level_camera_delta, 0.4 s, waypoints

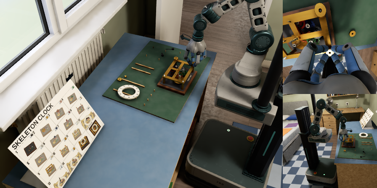R 305 1033 1332, 0 100 -1, 99 0 12, 19, tips 0 -19 157, 19 0 157, 0 19 157, -19 0 157. Base. Camera 1139, 0 70 72, 100 0 0

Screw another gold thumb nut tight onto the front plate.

R501495501500482500487t500499500i499500500m500499500r499500500 B500500500
